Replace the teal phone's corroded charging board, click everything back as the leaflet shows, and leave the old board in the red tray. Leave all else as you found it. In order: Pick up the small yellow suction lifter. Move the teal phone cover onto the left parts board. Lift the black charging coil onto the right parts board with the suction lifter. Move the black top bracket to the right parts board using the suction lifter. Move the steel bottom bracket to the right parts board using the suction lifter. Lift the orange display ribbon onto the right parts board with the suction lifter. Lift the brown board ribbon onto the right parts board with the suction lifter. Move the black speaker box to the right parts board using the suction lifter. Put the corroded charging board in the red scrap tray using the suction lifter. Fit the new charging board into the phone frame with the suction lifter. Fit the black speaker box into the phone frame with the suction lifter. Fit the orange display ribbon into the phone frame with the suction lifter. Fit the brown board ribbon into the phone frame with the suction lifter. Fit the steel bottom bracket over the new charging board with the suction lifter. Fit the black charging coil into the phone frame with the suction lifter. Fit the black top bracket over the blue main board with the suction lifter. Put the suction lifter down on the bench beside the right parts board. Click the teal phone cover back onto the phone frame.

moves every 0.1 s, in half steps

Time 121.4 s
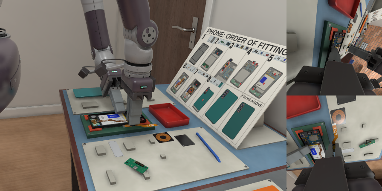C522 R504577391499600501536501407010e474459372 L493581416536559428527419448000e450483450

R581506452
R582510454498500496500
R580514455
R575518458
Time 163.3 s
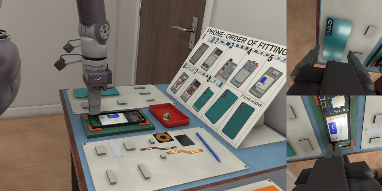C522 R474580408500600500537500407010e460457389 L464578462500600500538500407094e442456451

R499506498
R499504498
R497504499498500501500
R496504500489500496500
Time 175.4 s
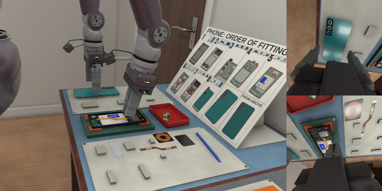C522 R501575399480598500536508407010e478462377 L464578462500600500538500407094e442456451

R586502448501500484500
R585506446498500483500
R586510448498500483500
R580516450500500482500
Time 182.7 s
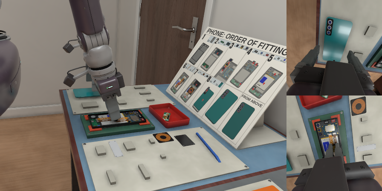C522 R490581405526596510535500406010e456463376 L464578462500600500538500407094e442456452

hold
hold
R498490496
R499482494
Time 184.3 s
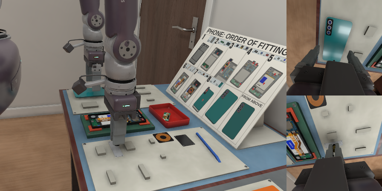C522 R493581376499600501536501407010e480456369 L464578462500600500538500407094e442456452

hold
hold
hold
hold
hold
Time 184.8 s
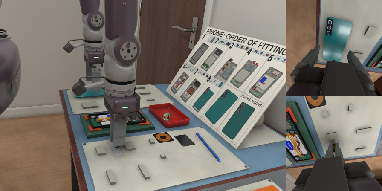C522 R493582375500600500536500407010e481456369 L464578462500600500538500407094e442456452

R498506496500498500500
R499512494
R499514494
R498510496
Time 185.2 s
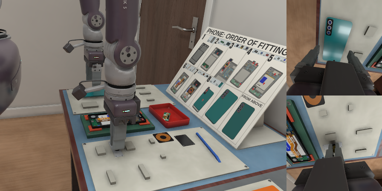C522 R493585374500600500537500407010e482458369 L464578462500600500538500407094e442456452

R497504499
hold
hold
R497494499
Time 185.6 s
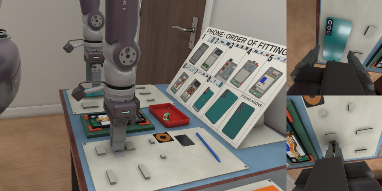C522 R493585374500600500537500407010e482459369 L464578462500600500538500407094e442456452

R498482501
R493470508
R485466519
R473468540
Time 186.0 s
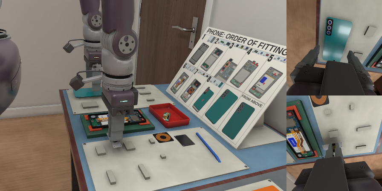C522 R491579378500600500537500407010e478454369 L464578462500600500538500407094e442456452

R463470559
R456478567
R454486568
R456496567
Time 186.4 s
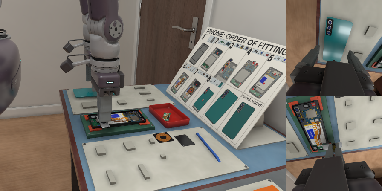C522 R482575392500600499537499407010e468451378 L464578462500600500538500407094e442456452

R460504563503502501500
R470512547
R480516528
R490514512
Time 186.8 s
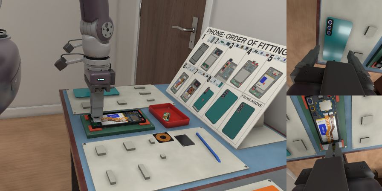C522 R476578401500600500536500407010e463453385 L464578462500600500538500407094e442456452

R496508502
hold
R499500498
hold
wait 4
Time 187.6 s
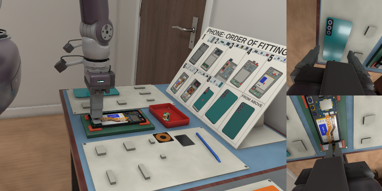C522 R476578401500600500536500407010e463454386 L464578462500600500538500407094e442456452

R498504496
R498508496
R499508498
R499504498500500500500
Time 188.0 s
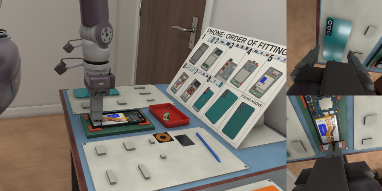C522 R476580401500600500536500407010e464455387 L464578462500600500538500407094e442456452

R498504496
R496504497497500499500
R495502498487500496500
R496502500474500493500
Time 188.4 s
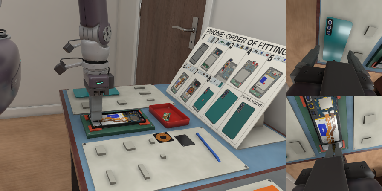C522 R476580401502600493536493407010e463456389 L464578462500600500538500407094e442456452

R496504502468500489500
R498504501469500487500
R497504499482500491500
R499502498494500496500
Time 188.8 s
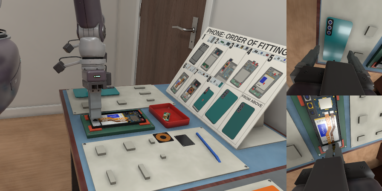C522 R476580402509597476535474410010e458459395 L463578462500600500538500407094e442456452

hold
hold
R499508498
R499514498
hold
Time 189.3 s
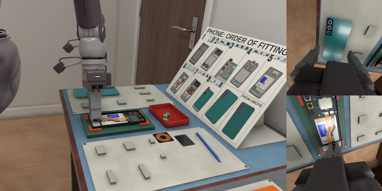C522 R476581402509596475535474410010e458460396 L463578462500600500538500407094e443456452

hold
R498512496
R498510496
R498506496
R498502496
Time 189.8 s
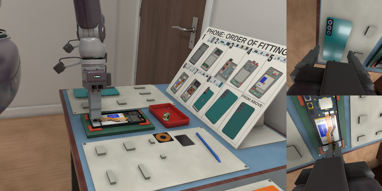C522 R476580402509596475535474410010e458460395 L464579462500600500538500407094e443456452

R498500496
hold
hold
R498492496
R503482496
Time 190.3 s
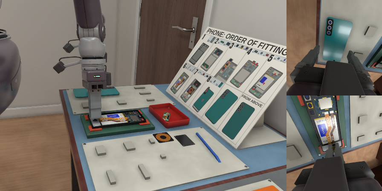C522 R476580402509597476535474410010e458459395 L464578462500600500538500407094e442456452

R517476494503500501500
R535474489505500502500
R563480484508500503500
R586488479511500504500
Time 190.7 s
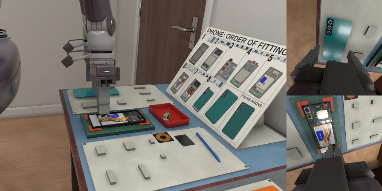C522 R484575400507598479535478409010e462456389 L463578462500600500538500407094e442456452

R594496477513500504500
R596500476513500503500
R596506476513500503500
R594510477513500503500
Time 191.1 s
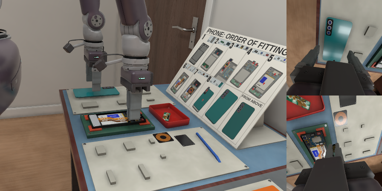C522 R505575395503599489536489407010e475458380 L464578462500600500538500407094e442456452

R592516478513500503500
R584520480513498503500
R562522484512500501500
R538522490507500501500
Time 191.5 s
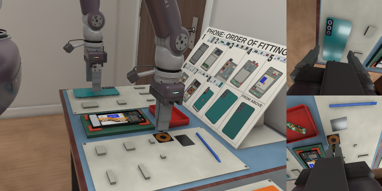C522 R522580391500600499536499407010e486466373 L464578462500600500538500407094e442456452

R515516495
R504508498
hold
hold
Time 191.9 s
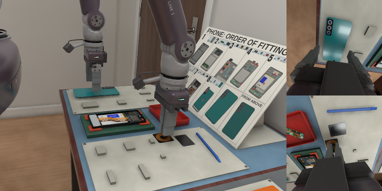C522 R525582391499600500536500407010e488468372 L464578462500600500538500407094e442456452

hold
R496506500
R496514500502500499500
R496514502
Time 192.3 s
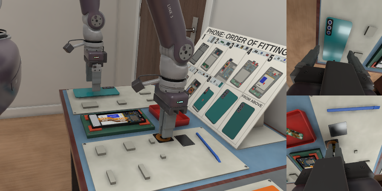C522 R524584391500600500537500407010e489469373 L464578462500600500538500407094e442456452

R497510499
hold
hold
hold
R497494499
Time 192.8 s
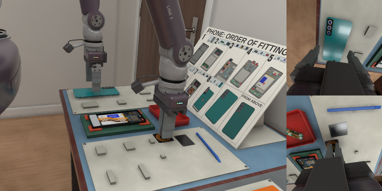C522 R524585391500600500536500407010e489470373 L464578462500600500538500407094e442456452

R496484500
R484470504
R467464510
R443466520
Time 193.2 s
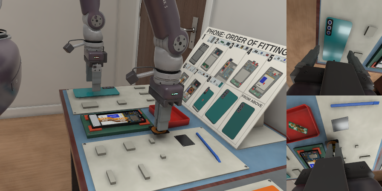C522 R519579393500600500536500407010e485465373 L464578462500600500538500407094e442456452

R423470530
R412478534
R408486535
R410494535
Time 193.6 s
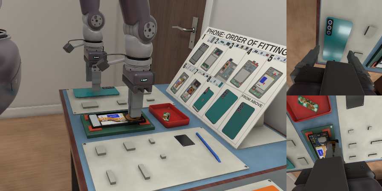C522 R500575401501600500536500407010e475457378 L464578462500600500538500407094e442456452

R419502530
R439512522
R463518515
R480516505
